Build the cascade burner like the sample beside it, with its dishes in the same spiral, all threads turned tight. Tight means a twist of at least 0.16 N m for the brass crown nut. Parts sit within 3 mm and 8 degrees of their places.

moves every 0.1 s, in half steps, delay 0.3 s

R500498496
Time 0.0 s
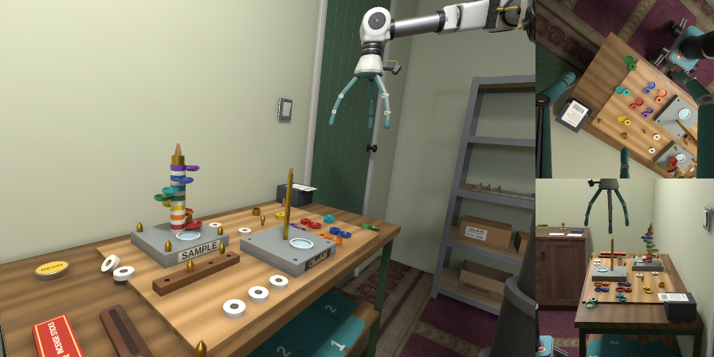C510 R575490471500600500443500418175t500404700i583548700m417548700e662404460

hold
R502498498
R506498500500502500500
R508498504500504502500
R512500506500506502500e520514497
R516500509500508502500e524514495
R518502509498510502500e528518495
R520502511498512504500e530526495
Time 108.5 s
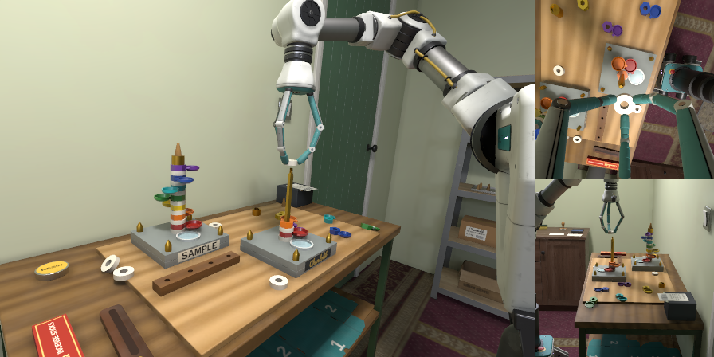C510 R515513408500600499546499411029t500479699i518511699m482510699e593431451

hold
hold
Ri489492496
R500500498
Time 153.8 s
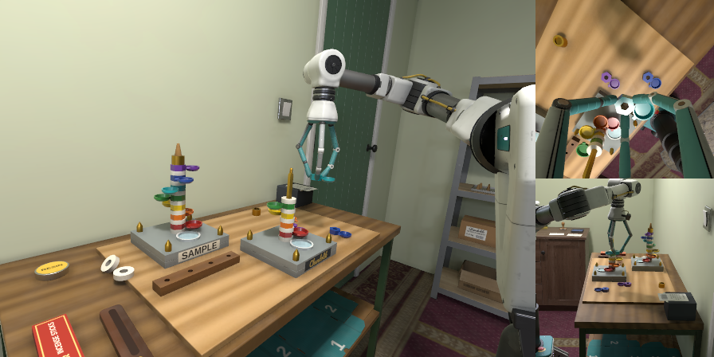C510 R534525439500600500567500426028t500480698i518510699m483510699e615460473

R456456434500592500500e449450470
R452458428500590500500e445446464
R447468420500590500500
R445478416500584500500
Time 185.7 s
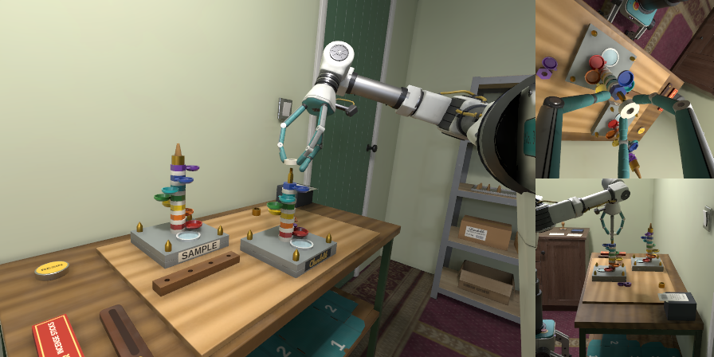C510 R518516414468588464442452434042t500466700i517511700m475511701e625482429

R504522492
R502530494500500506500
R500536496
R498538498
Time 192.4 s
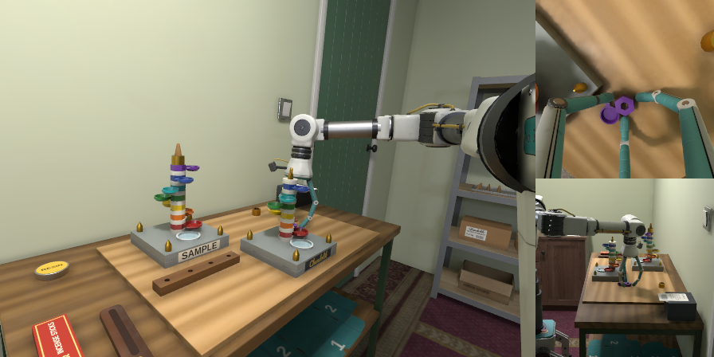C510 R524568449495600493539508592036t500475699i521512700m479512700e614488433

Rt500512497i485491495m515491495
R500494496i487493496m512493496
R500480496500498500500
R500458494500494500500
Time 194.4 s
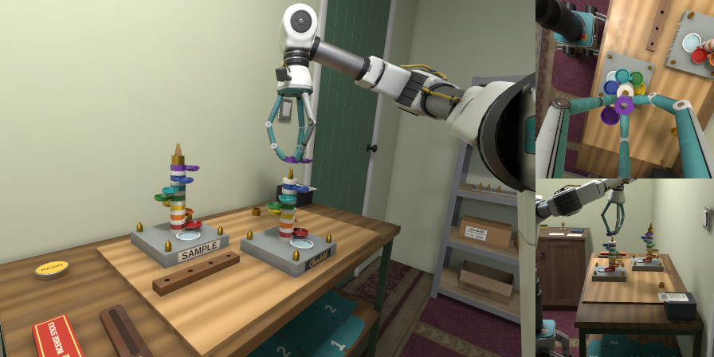C510 R516513412504600493443508582027t500479699i516510699m483510699e596468433

R500504498502504500500
R498512498504506500500
R498526496
R500536496
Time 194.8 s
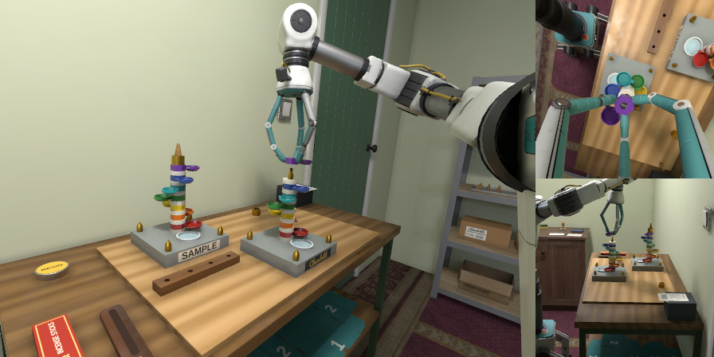C510 R516514411504600492444508582027t500479699i516510699m483510699e596468433

R502540496e516514503
R502536498
R500522496
R500510496
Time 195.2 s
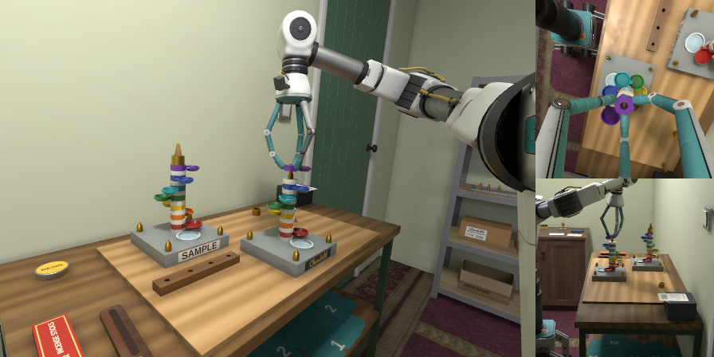C510 R515520411504600494446507584027t500479699i517510699m483510699e597470434

hold
hold
R500498498502500500500t500507498i491495497m510494496
Rt500502499i497498499m503498499
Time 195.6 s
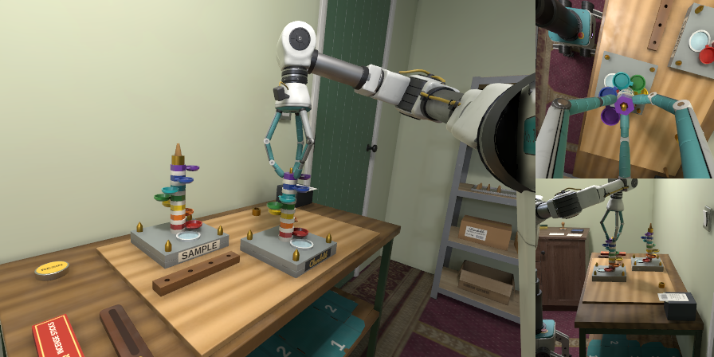C510 R515523411504600494446507584027t500479699i517510699m483510699e597470434

R500496498t500499500i501500500m499500500
R500492496t500499500i501501500m499501500
R500480496t500498500i501501500m498501500
R500464498t500498500i502501500m498501500
R498448502t500495500i505503500m495503500
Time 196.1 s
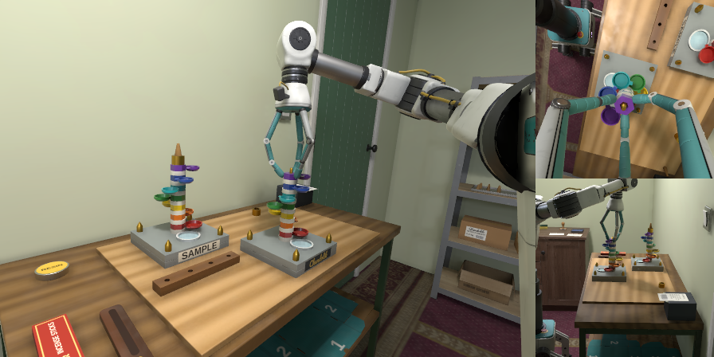C510 R515523412504600495446507584030t500477699i518510699m482511699e597470434

R496440514t500497500i505503500m495503500
R486442546500502500500t500498501
R477456579502504502500t500499501i502501500
R468490605502506502500e486496500
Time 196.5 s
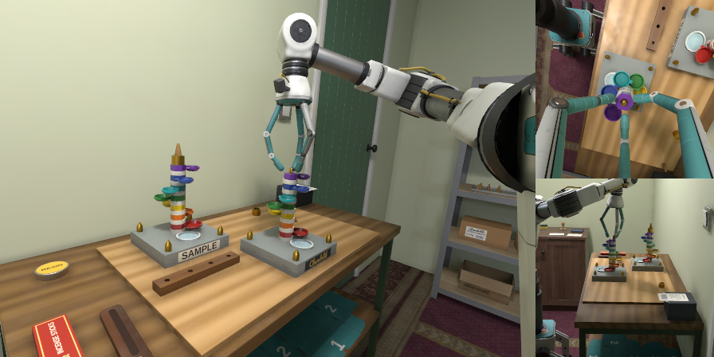C510 R515516412503600494446506584038t500473699i521512699m478513699e596468433

R464526617504506502500
R464556615504506500500
R468574611506506502500
R470588603506508502500
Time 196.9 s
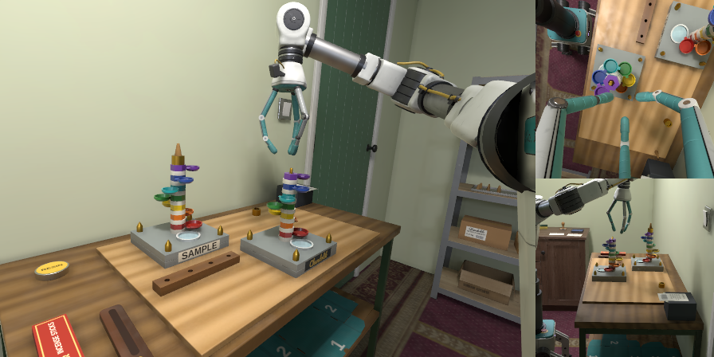C510 R511511426503600494448506585043t500472700i524514699m476514699e593466433

R473594597506508502500
R473600593506508502500
R473602589506506502500
R473604587506506502500e466534505
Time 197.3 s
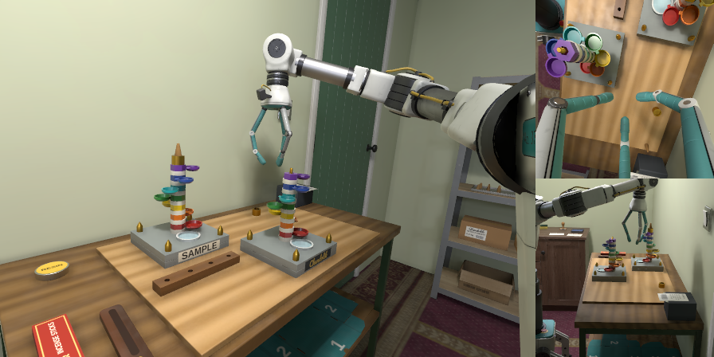C510 R504524447502600496451504587043t500472700i524514699m476514699e588472434

R475606583506506502500
R475602579506506502500
R477596573504506502500
R482574557
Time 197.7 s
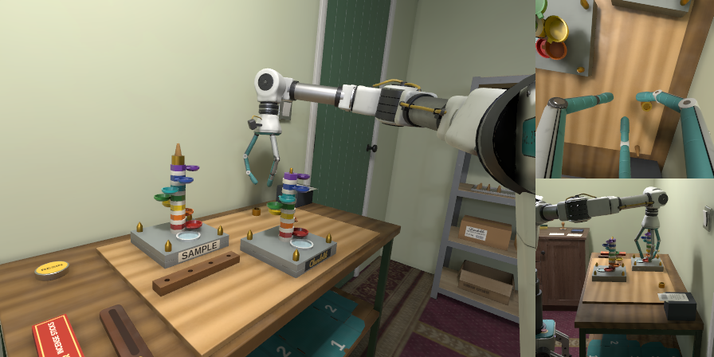C510 R499543463501600498455502589043t500472700i524514699m476514699e582478435

R489550540
R493522520
hold
R500500498502500502500
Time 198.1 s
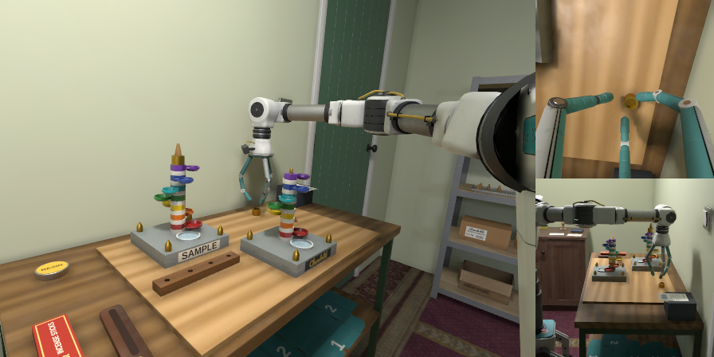C510 R495559476501600499457501590043t500472700i524514699m476514699e575484435

hold
hold
R502504496
R502510496
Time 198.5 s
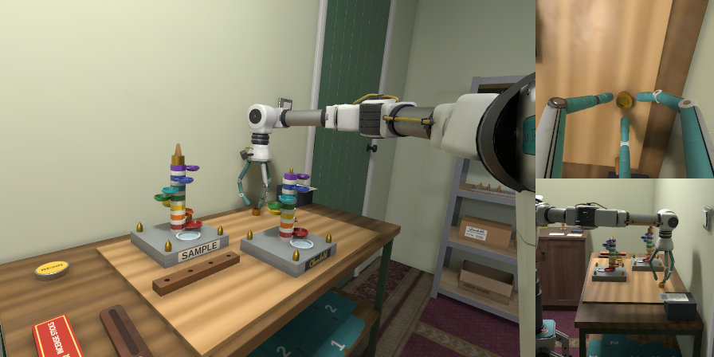C510 R495562478500600500457500590043t500472700i524514699m476514699e574485435

R502520496
R502522498
R502522498
R502518498
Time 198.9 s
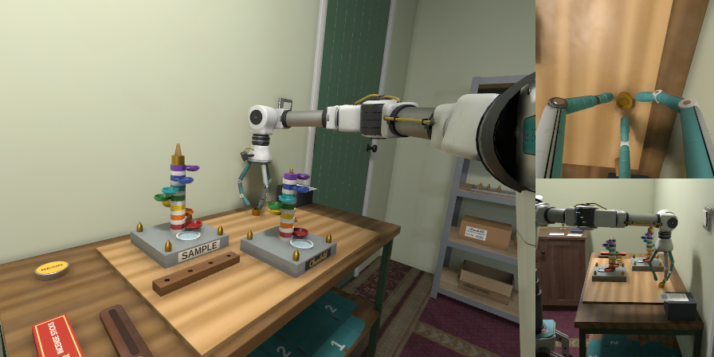C510 R495563478500600500457500591043t500472700i524514699m476514699e575486436

R502512496
R500504496
hold
hold
